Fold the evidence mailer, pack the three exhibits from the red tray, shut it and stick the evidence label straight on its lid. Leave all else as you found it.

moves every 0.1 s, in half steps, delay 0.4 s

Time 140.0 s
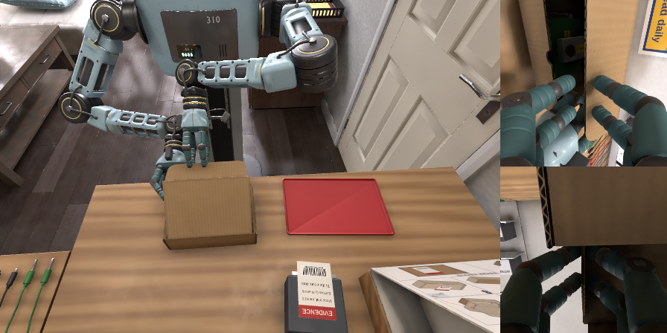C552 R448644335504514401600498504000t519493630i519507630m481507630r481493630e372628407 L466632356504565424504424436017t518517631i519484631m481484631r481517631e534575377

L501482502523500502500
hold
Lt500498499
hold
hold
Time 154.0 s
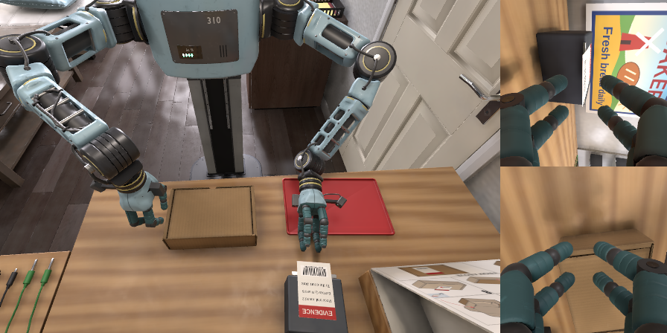C552 R443637322502600501502499600020t519482631i519518631m481518631r481482631e386572373 L538650308492514401499401486032t519524631i519476631m481476631r481524631e580591405

hold
hold
R497498503 L498496501
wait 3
L496500477t500495500i500505500m500505500r500494500
L494502453
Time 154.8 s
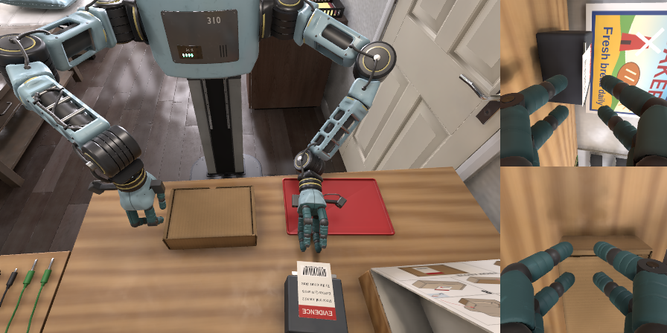C552 R442637322501600500496500600020t519482631i519518631m481518631r481482631e386572373 L538650307492514401499401486032t519524631i519476631m481476631r481524631e580591404

L493504443t500495500i500505500m500505500
L494504450t500495500i500505500m500505500r500494500
L496502467t500495500i500505500m500505500r500494500
L497500481t500495500i500505500m500505500r500494500
Lt500495500i500505500m500505500r500494500e487498488
Lt500495500i500505500m500505500r500494500
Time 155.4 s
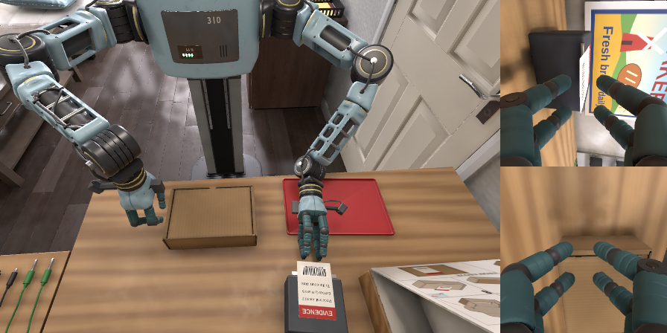C552 R442637322500600500496500600020t519482631i519518631m481518631r481482631e386572373 L537650301492514401499401486023t519520631i519480631m481480631r481519631e577592401

Lt500495500i500505500m500505500r500494500
L498500501t500495500i500505500m500505500r500494500
Lt500495500i500505500m500505500r500495500
Lt500495500i500505500m500505500
Lt500498500i500503500
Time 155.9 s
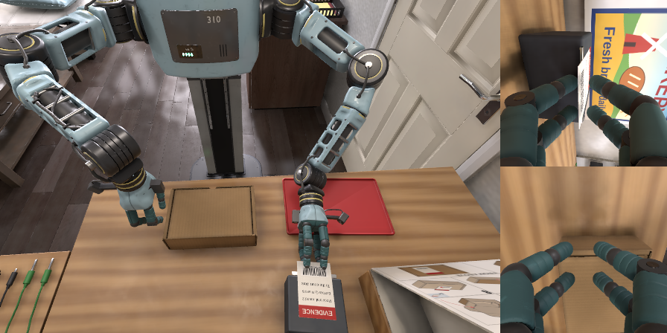C552 R442636322501600500496500600020t519482631i519518631m481518631r481482631e386571373 L537651296492514401499401486009t519512631i519487631m481487631r481511631e574592398

L498496501t500497498i500506497m500505497r500493497
L498490501t500494497i500510495m500510495r500488494
L498480501t500494497m500509495
L500458506
L499434511r500490495
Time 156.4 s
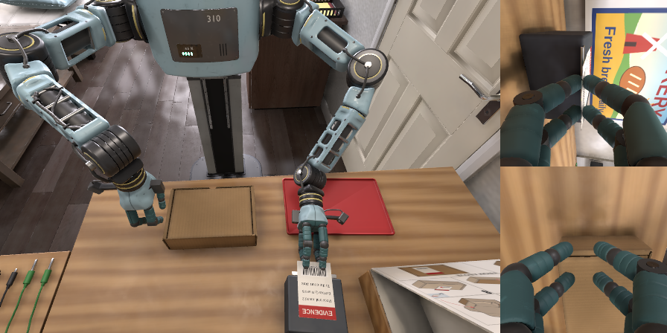C552 R442637322501600500496500600020t519482631i519518631m481518631r481482631e386571373 L537651296492514401499401486000t519506632i519492632m481492632r481506632e574592398

L500408524
L493394538500500500500
L468408549507498502500
L437430559514496501500e515450511
L410456564523496499500
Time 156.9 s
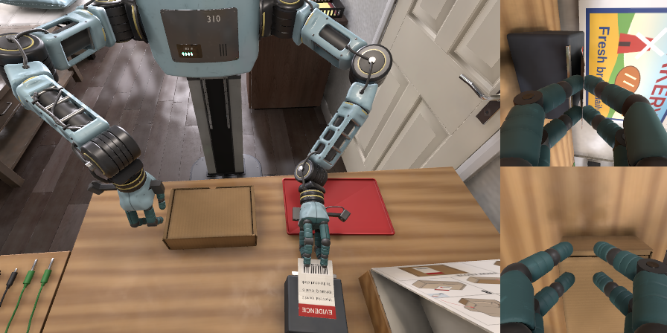C552 R442637322501600500496500600020t519482631i519518631m481518631r481482631e386571373 L537646297492514401499401486000t519506631i519493631m481492631r481505631e577589400

L395472568528494499500
L388480569531494500500
L385484572533494498500
L384486570533494498500
L382488569533494498500
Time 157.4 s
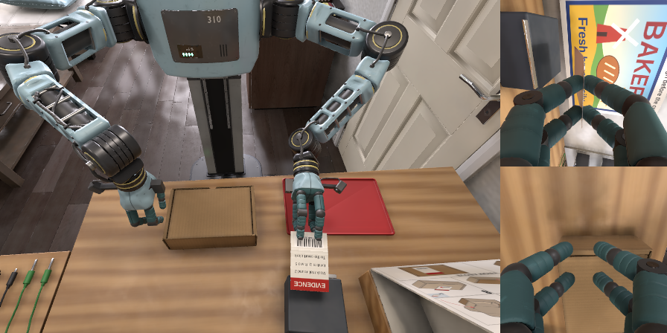C552 R442637322500600500496500600020t519482631i519518631m481518631r481482631e386572373 L529629306494521402500402479000t519506631i519493631m481492631r481505631e582579405

L379492561531494500500
L375496554530496498500
L373500548530494498500
L371502547530494498500e385490436
L371502547530494501500e382494445
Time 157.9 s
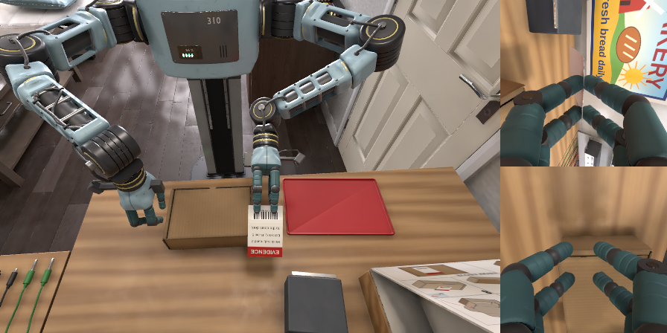C552 R442637322500600500496500600020t519482631i519518631m481518631r481482631e386572373 L506626320498542409501409458000t519506631i519493631m481492631r481505631e573573395

L380500544527496501500
L415500533520498502500
L454500521
L487500509506500500500
hold
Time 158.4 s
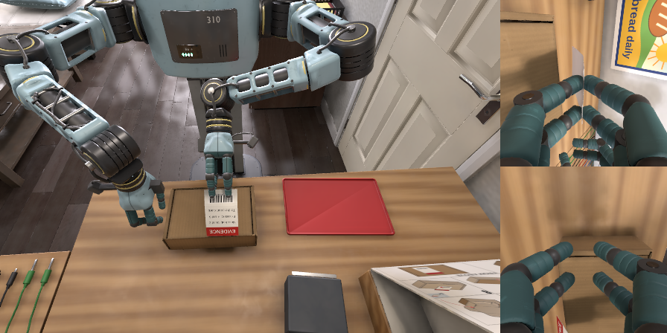C552 R442637322501600500496500600020t519482631i519518631m481518631r481482631e386571373 L481626331502560420502420440000t519506631i519493631m481492631r481505631e552570381

L503498503500500500500
L501498502
L498502501500498500500
L496510501500494500500
L496516501500492500500
